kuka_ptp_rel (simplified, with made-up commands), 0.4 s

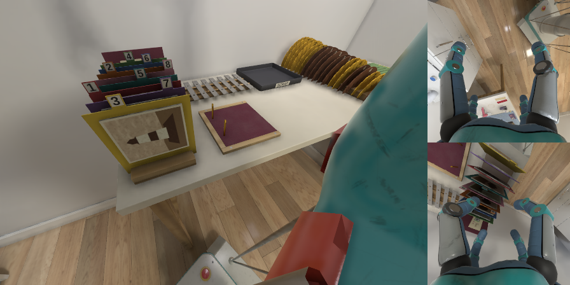R joints 93 44 -68 97 100 -96 22, 447 -113 268, 1 0 -100, 63 78 0, 77, tips 0 -49 123, 41 0 123, 0 42 123, -42 0 123. L joints 81 105 -58 110 -67 103 -62, 344 467 347, 0 1 -100, 0 -100 -1, 126, tips 0 73 123, 73 0 123, 0 -73 123, -73 0 123. Torso joints 475. Base. Head -45 46. Camera 133 -57 248, 49 -49 -72, -71 -71 0

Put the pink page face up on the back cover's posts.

R: PTP_REL {A1 -6.33, A2 4.71, A3 -2.84, A4 4.14, A5 -5.11, A6 5.01, A7 17.39}
R: GRIP(48.7)
R: SET_thumb({thumb_x 0.0, thumb_y 14.0, thumb_z 0.0})
R: SET_index({index_x -7.7, index_y 0.0, index_z 0.1})
R: SET_middle({middle_x 0.0, middle_y -7.7, middle_z 0.1})
R: SET_ring({ring_x 7.7, ring_y 0.0, ring_z 0.1})
L: PTP_REL {A1 0.03, A2 -0.06, A3 0.01, A4 0.00, A5 -0.01, A6 0.04, A7 0.07}
